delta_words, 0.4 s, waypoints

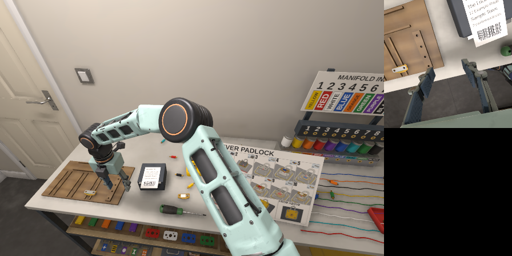R -310 654 413, 0 100 0, 99 0 -12, 68. Base. Camera 773, 0 63 77, 100 0 0

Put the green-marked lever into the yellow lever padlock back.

R right 0 B500567499
